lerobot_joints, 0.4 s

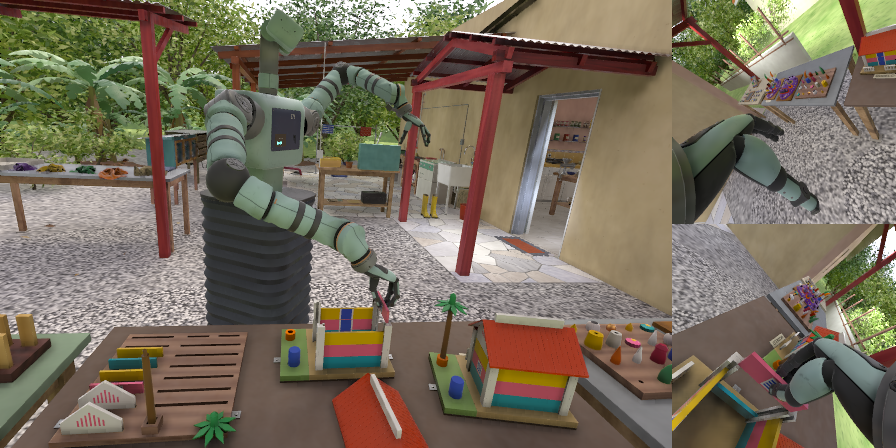R joints 39 55 -62 84 58 -33 29, 516 -267 861, 7 -1 -100, 89 45 5, 2, tips 12 30 104, 18 44 105, 3 46 105. L joints -12 135 11 115 117 -42 49, 435 354 1231, 0 0 -100, -100 0 0, 81, tips 13 10 103, 18 -89 104, 3 -90 105. Torso joints 367. Base. Camera 679 -1042 1280, -35 90 -27, 92 38 6
{"right_j1.pos": 39.0, "right_j2.pos": 54.8, "right_j3.pos": -62.2, "right_j4.pos": 83.5, "right_j5.pos": 57.6, "right_j6.pos": -33.1, "right_j7.pos": 28.8, "right_grip.pos": 3, "right_thumb_x.pos": 12.2, "right_thumb_y.pos": 30.1, "right_thumb_z.pos": 104.0, "right_index_x.pos": 17.8, "right_index_y.pos": 44.2, "right_index_z.pos": 105.3, "right_middle_x.pos": 3.0, "right_middle_y.pos": 45.6, "right_middle_z.pos": 105.0, "left_j1.pos": -11.6, "left_j2.pos": 134.6, "left_j3.pos": 11.2, "left_j4.pos": 114.6, "left_j5.pos": 116.9, "left_j6.pos": -42.3, "left_j7.pos": 49.3, "left_grip.pos": 100, "left_thumb_x.pos": 12.7, "left_thumb_y.pos": 10.3, "left_thumb_z.pos": 103.3, "left_index_x.pos": 17.8, "left_index_y.pos": -89.0, "left_index_z.pos": 104.3, "left_middle_x.pos": 3.4, "left_middle_y.pos": -89.5, "left_middle_z.pos": 105.2, "t1.pos": 366.8, "forward.pos": 0.0, "left.pos": 0.0, "turn_left.pos": 0.0}

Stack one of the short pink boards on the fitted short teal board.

{"right_j1.pos": 38.7, "right_j2.pos": 54.0, "right_j3.pos": -62.3, "right_j4.pos": 82.3, "right_j5.pos": 57.0, "right_j6.pos": -32.2, "right_j7.pos": 28.2, "right_grip.pos": 0, "right_thumb_x.pos": 12.8, "right_thumb_y.pos": 38.4, "right_thumb_z.pos": 101.5, "right_index_x.pos": 16.7, "right_index_y.pos": 37.9, "right_index_z.pos": 103.0, "right_middle_x.pos": 3.3, "right_middle_y.pos": 43.4, "right_middle_z.pos": 103.4, "left_j1.pos": -11.6, "left_j2.pos": 134.6, "left_j3.pos": 11.1, "left_j4.pos": 114.6, "left_j5.pos": 116.8, "left_j6.pos": -42.3, "left_j7.pos": 49.3, "left_grip.pos": 100, "left_thumb_x.pos": 12.7, "left_thumb_y.pos": 10.3, "left_thumb_z.pos": 103.3, "left_index_x.pos": 17.8, "left_index_y.pos": -89.0, "left_index_z.pos": 104.3, "left_middle_x.pos": 3.5, "left_middle_y.pos": -89.5, "left_middle_z.pos": 105.2, "t1.pos": 366.8, "forward.pos": 0.0, "left.pos": 0.0, "turn_left.pos": 0.0}
